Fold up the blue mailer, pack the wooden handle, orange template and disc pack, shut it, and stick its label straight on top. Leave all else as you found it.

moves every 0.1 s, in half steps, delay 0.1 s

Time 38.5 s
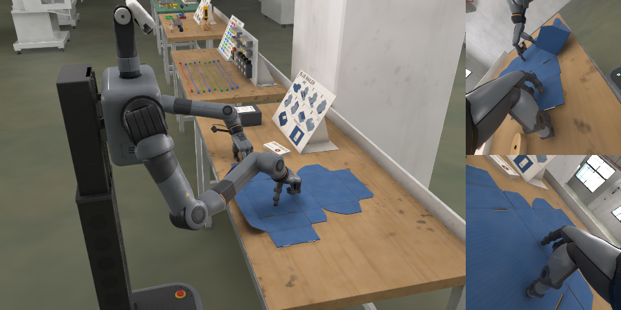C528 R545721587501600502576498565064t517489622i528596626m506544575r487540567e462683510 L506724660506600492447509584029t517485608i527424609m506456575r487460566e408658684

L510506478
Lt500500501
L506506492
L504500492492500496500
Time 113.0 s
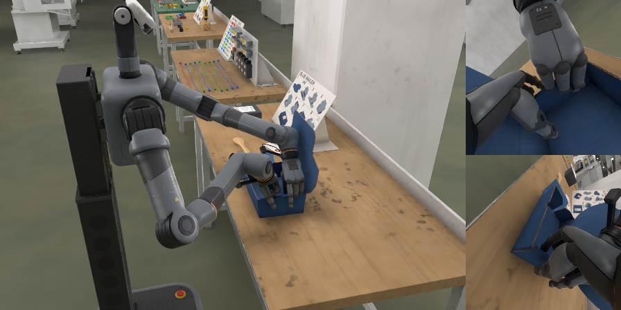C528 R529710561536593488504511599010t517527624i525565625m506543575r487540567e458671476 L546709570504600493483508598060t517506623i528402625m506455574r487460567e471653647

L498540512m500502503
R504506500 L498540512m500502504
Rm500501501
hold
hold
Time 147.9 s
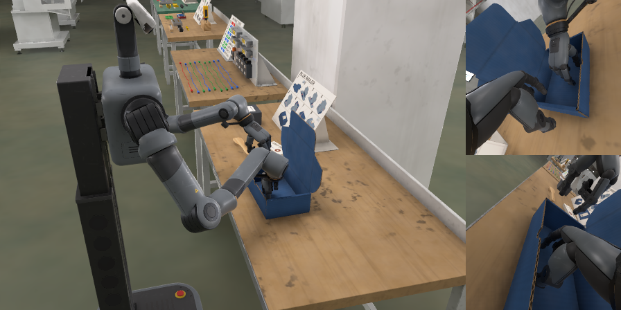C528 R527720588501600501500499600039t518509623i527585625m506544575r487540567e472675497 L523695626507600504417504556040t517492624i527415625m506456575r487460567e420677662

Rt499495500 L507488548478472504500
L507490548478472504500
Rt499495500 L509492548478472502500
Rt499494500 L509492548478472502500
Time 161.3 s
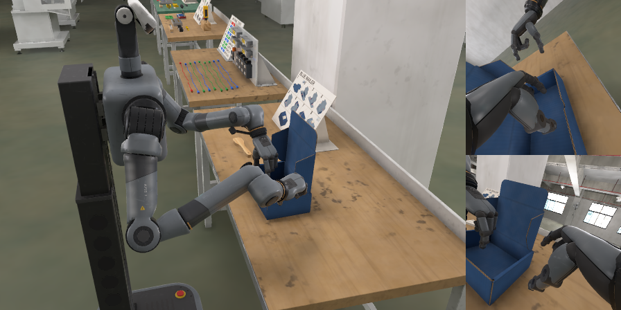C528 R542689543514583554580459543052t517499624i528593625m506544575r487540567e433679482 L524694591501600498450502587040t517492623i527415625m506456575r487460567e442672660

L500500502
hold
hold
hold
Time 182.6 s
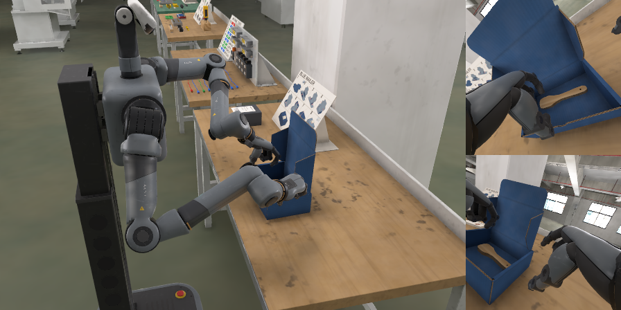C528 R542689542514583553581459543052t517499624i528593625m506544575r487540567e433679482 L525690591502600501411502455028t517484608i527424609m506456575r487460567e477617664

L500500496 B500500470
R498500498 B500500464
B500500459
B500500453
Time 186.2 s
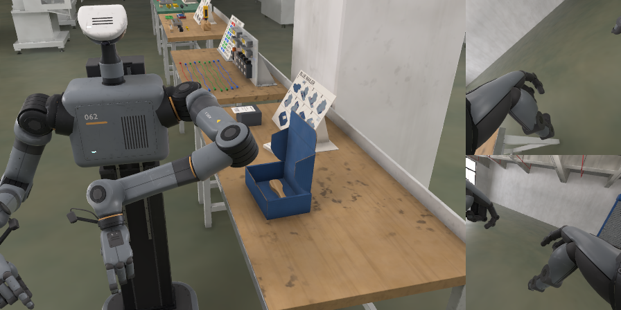C528 R371689433552583482537459417052t517499624i528593625m506544575r487540567e319679546 L421690447501600498461503592028t517484608i527424609m506456575r487460567e497617490

hold
hold
B499500500
B496500500
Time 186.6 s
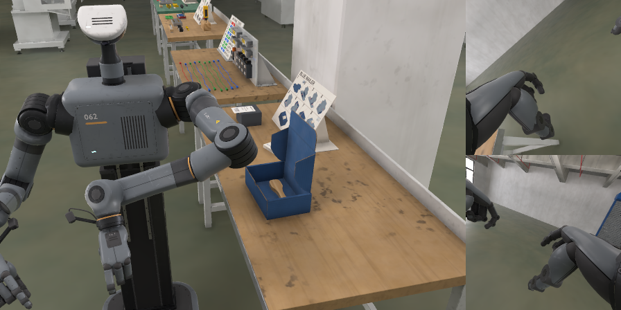C528 R371689433552583482537459417052t517499624i528593625m506544575r487540567e319679546 L421690447501600498461502592028t517484608i527424609m506456575r487460567e497617490

B491500499
B485500499
B480500499
B476500500
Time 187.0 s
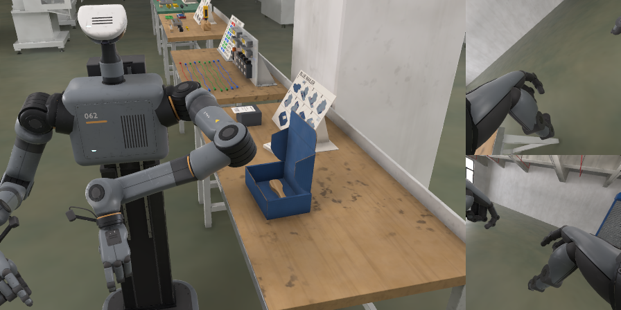C528 R370689437552583482537459417052t517499624i528593625m506544575r487540567e318679550 L420690450501600498462502592028t517484608i527424609m506456575r487460567e496617493

B471500499
B467500499
B462500499
B457500499
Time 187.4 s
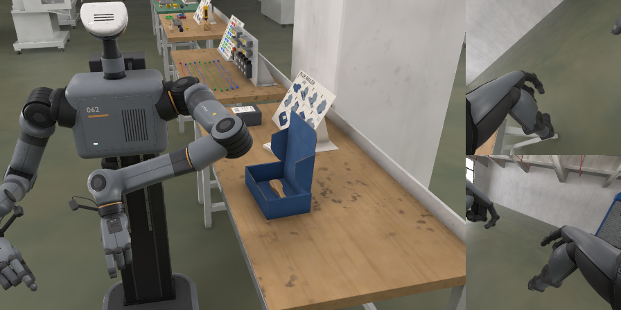C528 R368689449552583482537459417052t517499624i528593625m506544575r487540567e316679562 L418690463501600498462502592028t517484608i527424609m506456575r487460567e494617505

B454500499
B450500498
B447500498
B443500498
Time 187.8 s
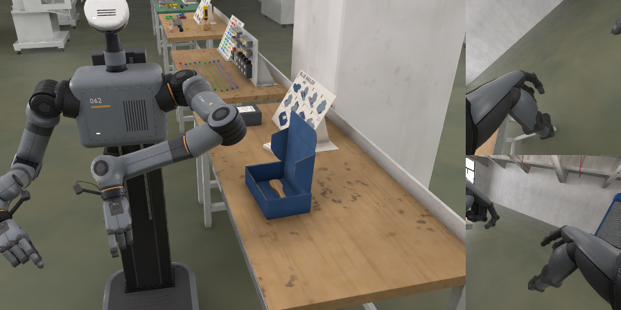C528 R364689469552583482536459416052t517499624i528593625m506544575r487540567e313679583 L414690482501600498462502592028t517484608i527424609m506456575r487460567e491617525

B439500498
B437500498
B435500498
B433500498
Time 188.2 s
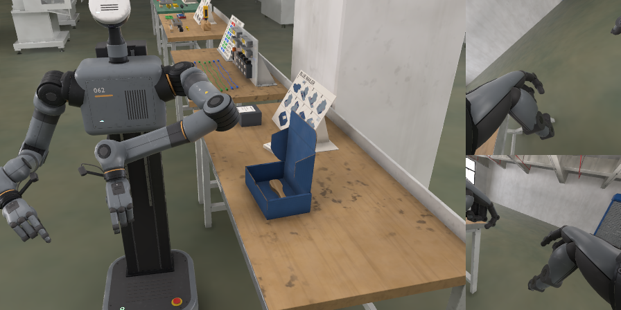C528 R360689495552583481536459416052t517499624i528593625m506544575r487540567e309679609 L410690508501600498462502593028t517484608i527424609m506456575r487460567e486617550

B430500498
B429500498
B427500498
B426500498
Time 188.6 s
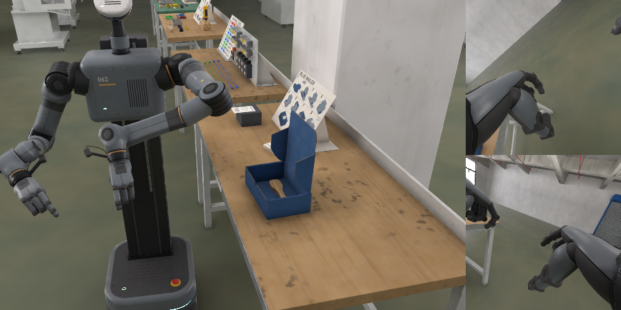C528 R355689525552583481535459416052t517499624i528593625m506544575r487540567e305679639 L405690538501600498463502593028t517484608i527424609m506456575r487460567e482617579

B426500498
B426500498
B424500498
B425500498
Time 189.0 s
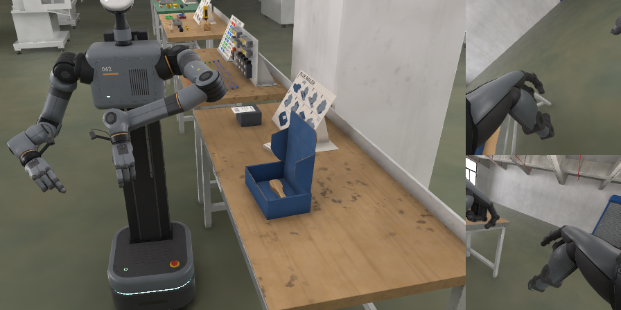C528 R349689558552583481535459416052t517499624i528593625m506544575r487540567e300679672 L400690570501600498463502593028t517484608i527424609m506456575r487460567e477617611

B427500497
B428500498
B429500498
B430500498
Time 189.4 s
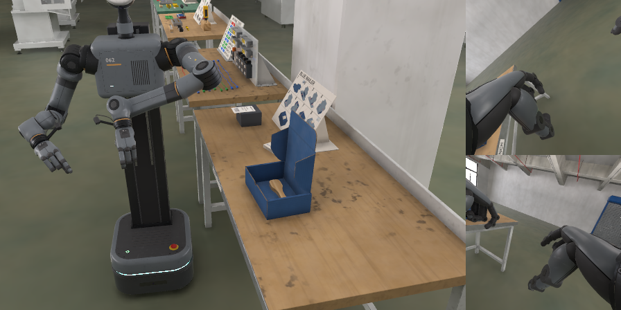C528 R344689590552583480534459416052t517499624i528593625m506544575r487540567e296679704 L395689602501600497464503593028t517484608i527424609m506456575r487460567e472617642

B432500498
B435501498
B438501498
B440500499
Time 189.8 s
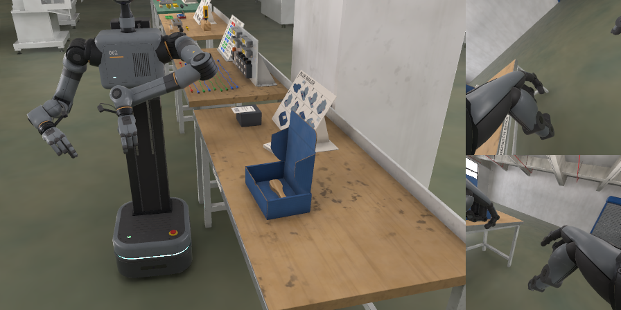C528 R340689620552583480534459416052t517499624i528593625m506544575r487540567e292679734 L390689632501600497465503594028t517484608i527424609m506456575r487460567e468617671

B444500501
B447500500
B451500499
B455500499
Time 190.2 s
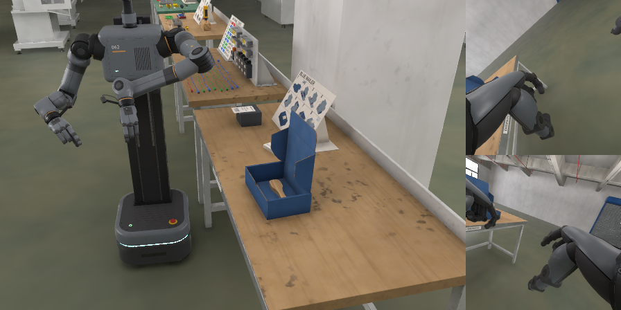C528 R336689645552583480534459415052t517499624i528593625m506544575r487540567e289679759 L387689657501600497465503594028t517484608i527424609m506456575r487460567e464617696

B459500499
B463500499
B468500499
B472500499
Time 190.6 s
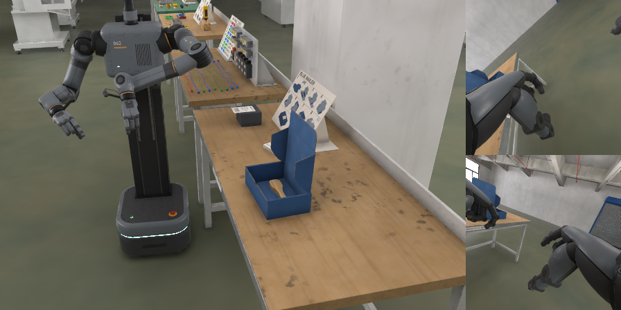C528 R334689663552583480533459415052t517499624i528593625m506544575r487540567e287679778 L384690675501600497465503594028t517484608i527424609m506456575r487460567e462617714

B476500499
B482500499
B486500499
B491500500
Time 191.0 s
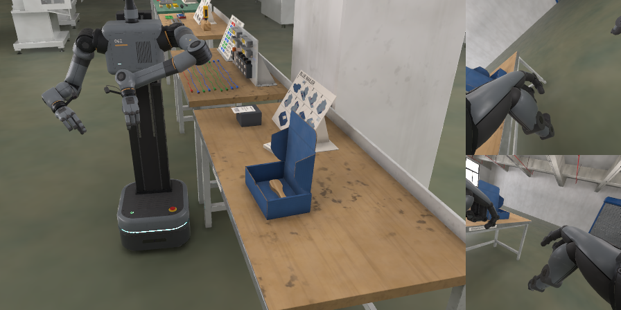C528 R332689674551583480533459415052t517499624i528593625m506544575r487540567e285679789 L382689685501600497465503594028t517484608i527424609m506456575r487460567e461617724

hold
hold
hold
hold
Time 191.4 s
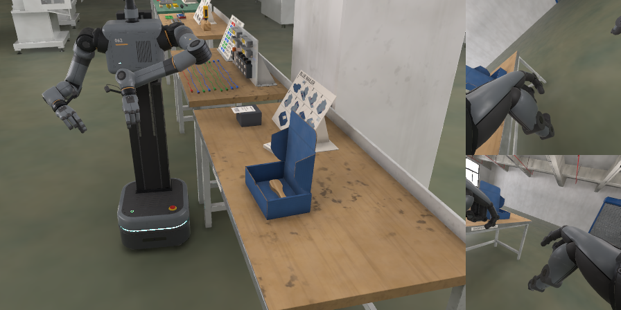C528 R332689676551583480533459415052t517499624i528593625m506544575r487540567e285679791 L382690687501600497466503594028t517484608i527424609m506456575r487460567e460617726

L498498502
L492496504502502502500
L488494504504504504500e502510502
L484492504506506504500e504522504
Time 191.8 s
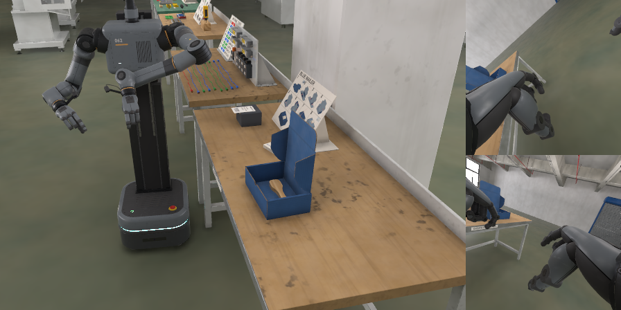C528 R332689676551583480533459415052t517499624i528593625m506544575r487540567e285679791 L381689687500600498466502594028t517484608i527424609m506456575r487460567e460617726

L480488506506508506500e506526506
L476486505508510506500e500526504
L472482505508510508500e502530506
L472476505508510510500e502536508
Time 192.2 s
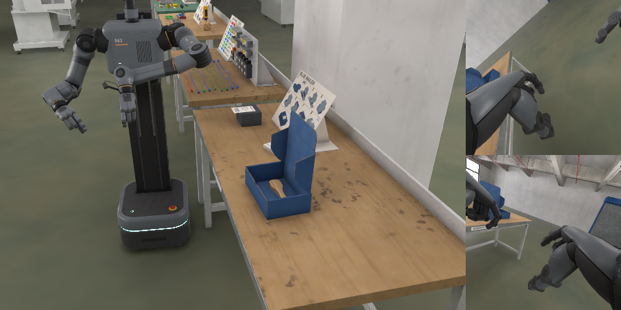C528 R332689676551583480533459415052t517499624i528593625m506544575r487540567e285679791 L377687689496600503472496596028t517484608i527424609m506456575r487460567e461622727

L474472503508512512500e506540512
L476468499510514514500e506542514
L482464496510514514500e508548518
L488460494508516516500e508552522
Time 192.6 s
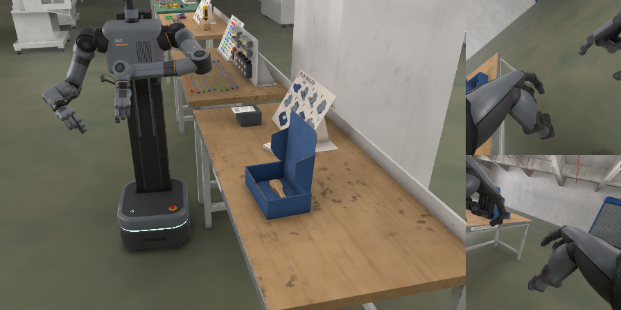C528 R332689676551583480533459415052t517499624i528593625m506544575r487540567e285679791 L371681689488599511481487597028t517484608i527424609m506456575r487460567e462630729

L496458488508516518500e507552524
L506456484506514518500e507552528
L518456478504512518500e507554532
L535458475502512520500e509556538
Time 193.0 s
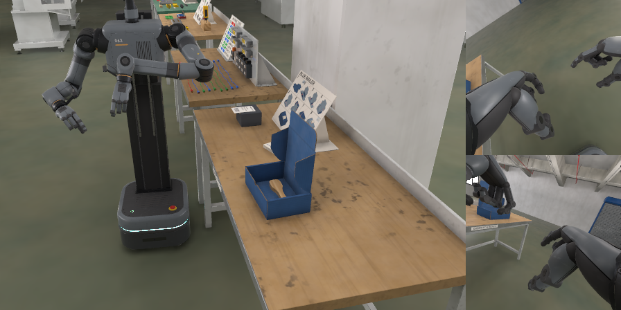C528 R332689676551583480533459415052t517499624i528593625m506544575r487540567e285679791 L370672687477596518494480598028t517484608i527424609m506456575r487460567e463642735

L551462469502510520500e509558544
L569464468500508520500e509558548
L585472468496506520500e509558554
L603482468494504518500e509556560
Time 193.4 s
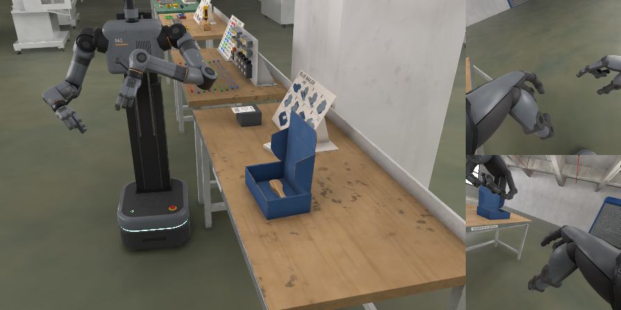C528 R332689676551583480533459415052t517499624i528593625m506544575r487540567e285679791 L380663681465591522505479598028t517484608i527424609m506456575r487460567e465654744

L621490473492502516500e507552564
L638502481490500512500e506550570
L652512491490496510500e504548574
L664522506490492508500e504542578
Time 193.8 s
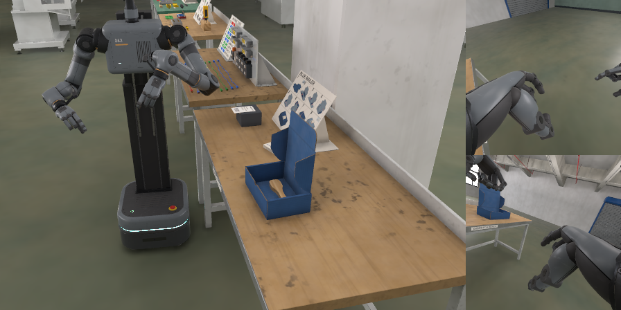C528 R332689676551583480533459415052t517499624i528593625m506544575r487540567e285679791 L406661675454587517509486599028t517484608i527424609m506456575r487460567e467666758

L674532522488490504500e504538582
L681540538488488498500e502534586
L681546556488488494500e500528586
L682548576488486490500e498522590
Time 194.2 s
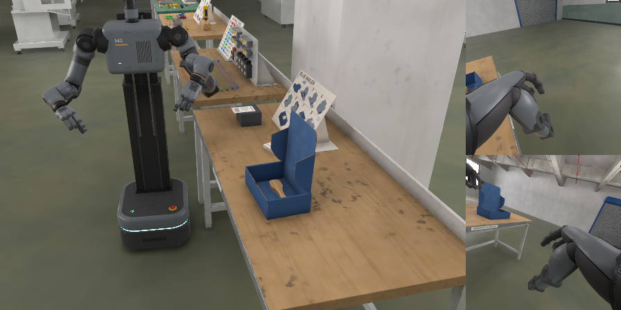C528 R332689676551583480533459415052t517499624i528593625m506544575r487540567e285679791 L443668679450586506502495600028t517484608i527424609m506456575r487460567e468675776

L680548596490486488500e496516592
L674544612492486484500e494508590
L661536626492486480500e492502588
L651530637493486476500e490498586
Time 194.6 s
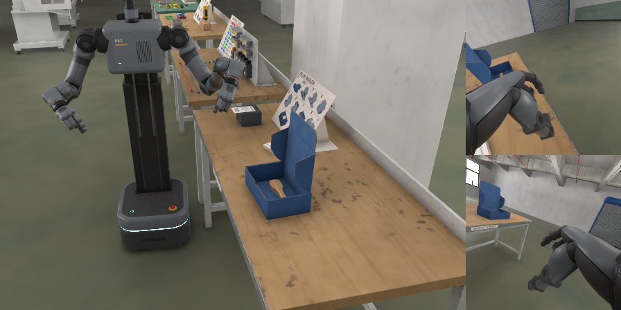C528 R332689676551583480533459415052t517499624i528593625m506544575r487540567e285679791 L483678699457590494492503600028t517484608i527424609m506456575r487460567e466678796

L639520645495488474500e490494584
L627510653497488472500e488490580
L613502655499488470500e486486576
L599494654501490470500e486482572
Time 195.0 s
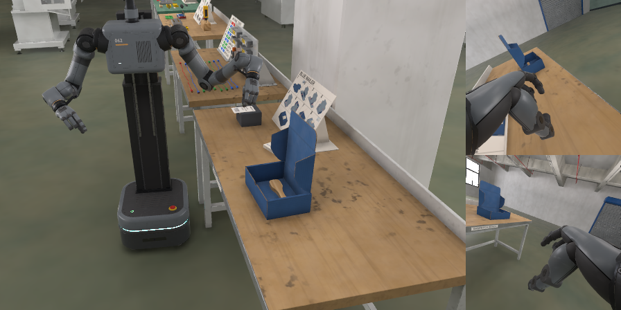C528 R332689676551583480533459415052t517499624i528593625m506544575r487540567e285679791 L515683731476596485483511598028t517484608i527424609m506456575r487460567e464677815

L585484652505490470500e487480566
L573476648507492470500
L559470637507492470500
L547466629507494472500
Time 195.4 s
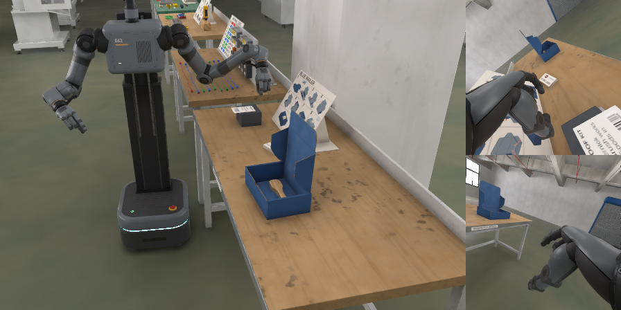C528 R332689676551583480533459415052t517499624i528593625m506544575r487540567e285679791 L535680765500599486479513597028t517484608i527424609m506456575r487460567e460673830

L539464621509494472500
L532464607509496476500
L524464593508496478500
L518466578508496482500
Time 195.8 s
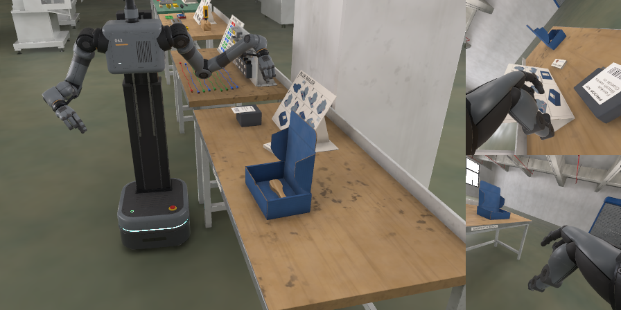C528 R332689676551583480533459415052t517499624i528593625m506544575r487540567e285679791 L545672792520598491477513596028t517484608i527424609m506456575r487460567e457669840

L513472564508496484500
L509478550506498488500
L505482536506498492500
L502490520
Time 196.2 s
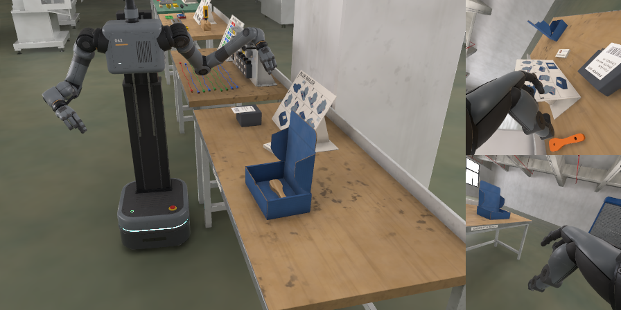C528 R332689676551583480533459415052t517499624i528593625m506544575r487540567e285679791 L548666807532595497476511597028t517484608i527424609m506456575r487460567e454666845

L502496508502500498500
hold
hold
hold
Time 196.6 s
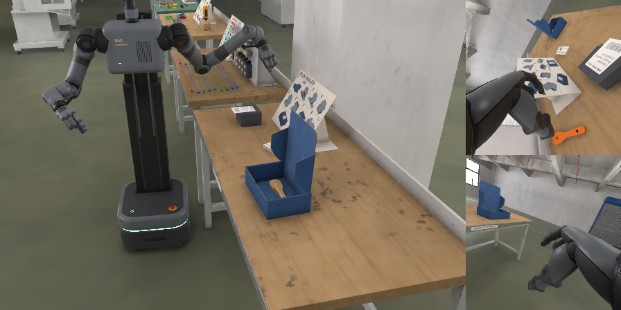C528 R332689676551583480533459415052t517499624i528593625m506544575r487540567e285679791 L549664810534594499476509597028t517484608i527424609m506456575r487460567e454665846

hold
hold
L498500498
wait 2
L540498509498500504500
L582494518498500510500
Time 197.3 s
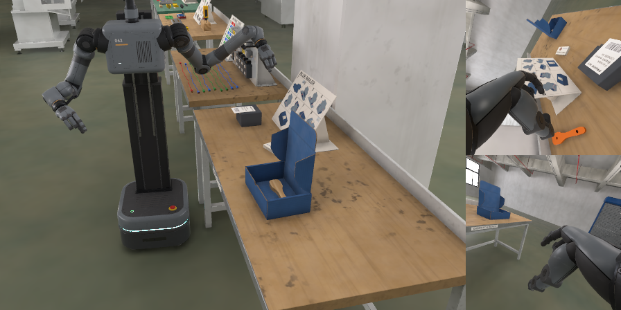C528 R332689676551583480533459415052t517499624i528593625m506544575r487540567e285679791 L548664810534594499476509597028t517484608i527424609m506456575r487460567e454665846

L600494518500500512500
L600496518500500512500
L596494520500500510500
L592490520500500508500
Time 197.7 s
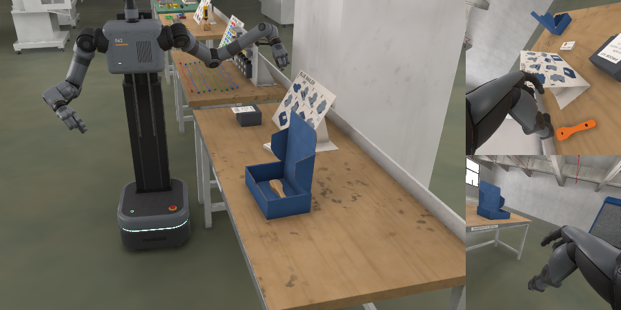C528 R332689676551583480533459415052t517499624i528593625m506544575r487540567e285679791 L567664814526597498476509597028t517484608i527424609m506456575r487460567e472654844

L584490518500500508500
L578494516502500508500
L564496511502498504500
L534496505
